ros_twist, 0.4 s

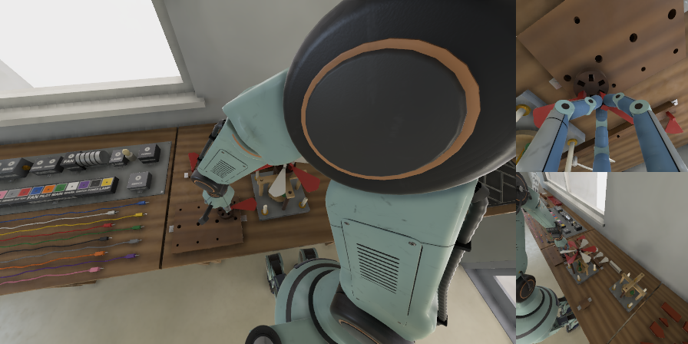R 281 299 80, 11 10 -99, 85 50 14, 4, tips 0 -8 145, 10 5 146, -9 4 146. Base. Camera 41 200 671, 51 -7 -86, -15 -99 0

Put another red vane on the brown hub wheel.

twist: {linear: {x: 0.000, y: 0.000, z: -0.021}, angular: {x: 0.00, y: 0.00, z: 0.00}}
gripper: {position: 0.000}
thumb: {thumb_x: 0.000, thumb_y: 0.000, thumb_z: 0.000}
index: {index_x: 0.000, index_y: 0.000, index_z: 0.000}
middle: {middle_x: 0.001, middle_y: 0.003, middle_z: 0.002}
cmd_vel: {linear: {x: 0.000, y: 0.000}, angular: {z: 0.000}}
